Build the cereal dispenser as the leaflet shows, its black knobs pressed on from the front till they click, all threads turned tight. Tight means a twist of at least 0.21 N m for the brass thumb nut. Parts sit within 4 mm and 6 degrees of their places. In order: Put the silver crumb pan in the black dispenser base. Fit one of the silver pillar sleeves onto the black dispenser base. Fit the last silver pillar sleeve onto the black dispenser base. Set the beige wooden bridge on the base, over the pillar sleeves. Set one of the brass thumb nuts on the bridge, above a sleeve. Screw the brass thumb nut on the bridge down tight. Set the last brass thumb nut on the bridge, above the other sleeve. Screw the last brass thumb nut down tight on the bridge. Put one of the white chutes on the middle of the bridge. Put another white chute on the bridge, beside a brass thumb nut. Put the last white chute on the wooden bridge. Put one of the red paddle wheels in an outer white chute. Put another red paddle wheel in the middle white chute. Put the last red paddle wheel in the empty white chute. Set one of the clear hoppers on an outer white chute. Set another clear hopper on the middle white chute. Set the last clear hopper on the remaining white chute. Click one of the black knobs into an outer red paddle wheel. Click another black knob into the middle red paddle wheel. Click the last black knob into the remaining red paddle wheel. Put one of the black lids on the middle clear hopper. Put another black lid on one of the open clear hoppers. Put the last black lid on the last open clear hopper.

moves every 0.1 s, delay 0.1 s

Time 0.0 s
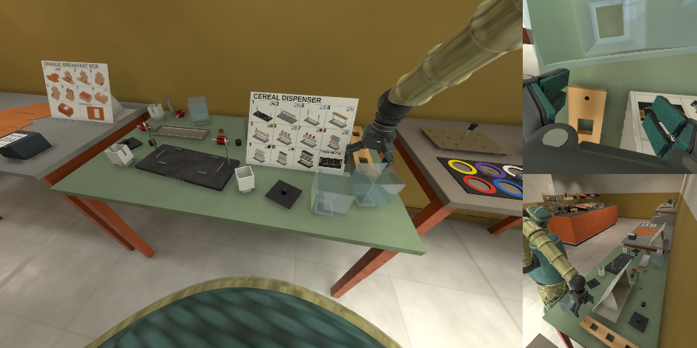C544 R595609375500600500407500537112e574473285 E523543

hold
R500499500
R500497500e500497500
R500493500e500493500
R499490500e500489500
R499487500e500487500
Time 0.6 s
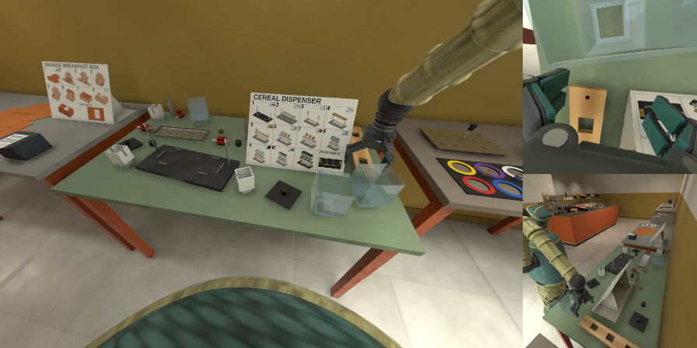C544 R595609375500600500407500537112e574473285 E523543

R500484500e500484500
R500481500e500481500
R500478500e500479499
R500475500e499478498
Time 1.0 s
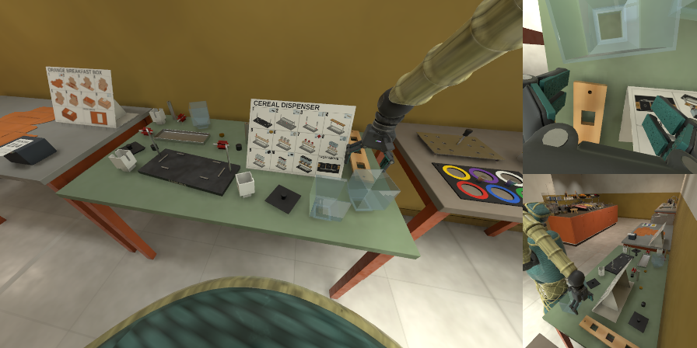C544 R595609375500600500407500537112e574473285 E523543

R500475500e499478498
R499478499e500479499
R499481500e500480500
R500479500e500480500
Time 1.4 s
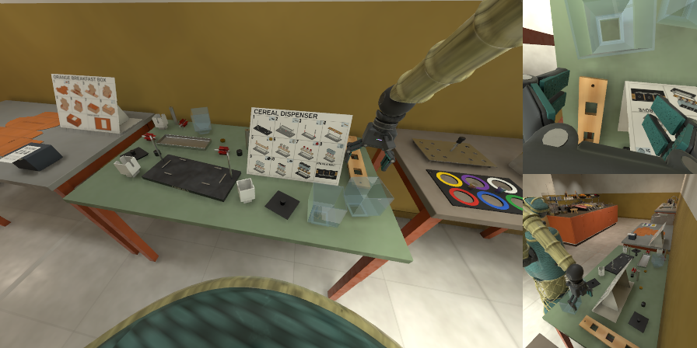C544 R595607375500600500407500537112e574472284 E523543

R500479500e500479500
R500479500e500479500
R500479500e500479500
R500480500e500480500
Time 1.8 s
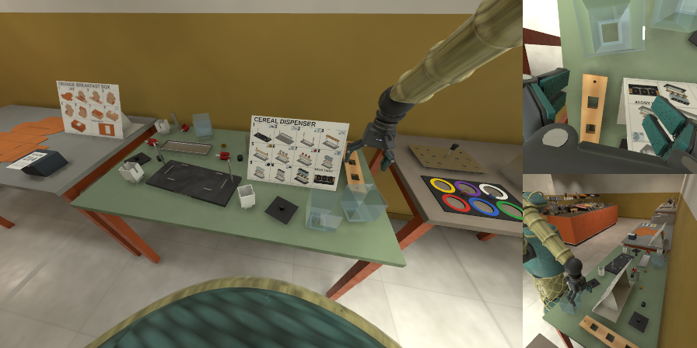C544 R595607375500600500407500537112e574472284 E523543

R499480500e500480500
R499480500e500480500
R500480500e500480500
R500481500e500480500
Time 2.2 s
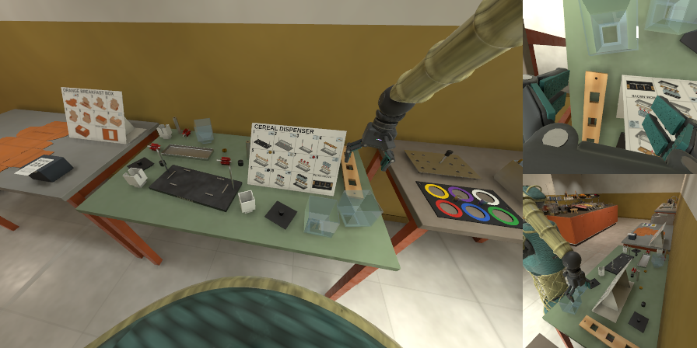C544 R595607375500600500407500537112e574472284 E523543

R500479500e500480500
R500479500e500479499
R500480500e500480500
R499481499e500480500
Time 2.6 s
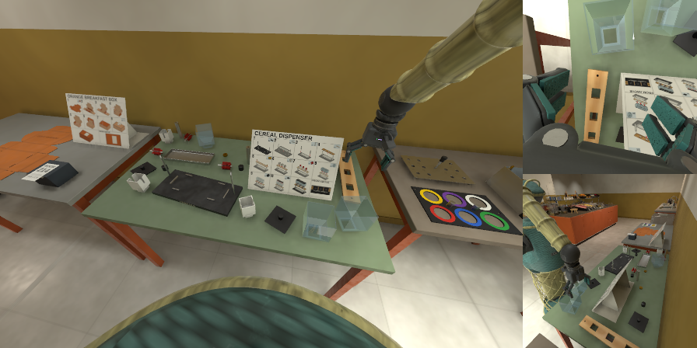C544 R595607375500600500407500537112e574472284 E523543

R499481500e500480500
R500480500e500480500
R500480500e500480500
R500479500e500480499
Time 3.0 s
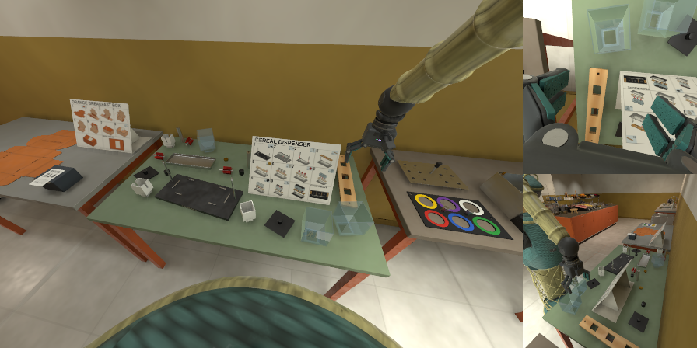C544 R595607375500600500407500537112e574472284 E523543

R500481500e500481500
R500482500e500481501
R499480500e500480500
R499480500e500480500
